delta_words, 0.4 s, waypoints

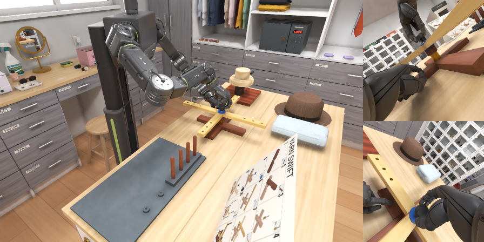R 193 510 939, 0 100 1, 96 0 -28, 29, tips 10 20 104, 20 60 105, 6 63 105, -8 36 47, -18 35 42. L 201 631 1041, 21 86 -45, -57 49 66, 0, tips 28 -66 79, 24 -92 102, 4 -33 54, -8 -32 49, -18 -32 46. Base. Camera 629, -1 54 84, 100 1 0

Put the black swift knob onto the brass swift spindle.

R right 2 down 1 away 1 cw 27 close 16t505510498i499495500m500492498r500499500l500500500 L down 5 away 2 tipaway 1 tipleft 1t500500500i497514504m500500500r500500500l500500500 B500500500
